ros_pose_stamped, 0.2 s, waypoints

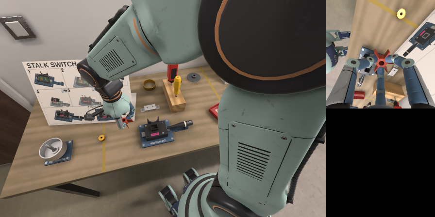R 359 143 990, 0 -2 -100, 91 -42 0, 17, tips 0 -15 145, 15 9 146, -14 9 145. Base. Head -33 54. Camera 36 170 1466, 49 -32 -81, -55 -84 0
pose: {position: {x: 0.3594, y: 0.1426, z: 0.9904}, orientation: {x: 0.842, y: 0.539, z: -0.006, w: 0.006}}
gripper: {position: 0.0173}
thumb: {thumb_x: 0.0000, thumb_y: -0.0154, thumb_z: 0.1453}
index: {index_x: 0.0155, index_y: 0.0094, index_z: 0.1456}
middle: {middle_x: -0.0141, middle_y: 0.0085, middle_z: 0.1452}
base: {forward: 0.0000, left: 0.0000, turn_left: 0.000}
head: {pan: -0.577, tilt: 0.943}

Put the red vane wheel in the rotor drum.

pose: {position: {x: 0.3802, y: 0.2056, z: 0.9924}, orientation: {x: 0.835, y: 0.550, z: -0.001, w: 0.004}}
gripper: {position: 0.0287}
thumb: {thumb_x: 0.0000, thumb_y: 0.0157, thumb_z: 0.1243}
index: {index_x: -0.0219, index_y: -0.0141, index_z: 0.1106}
middle: {middle_x: 0.0229, middle_y: -0.0105, middle_z: 0.1132}
base: {forward: -0.0001, left: -0.0001, turn_left: 0.000}
head: {pan: -0.575, tilt: 0.943}
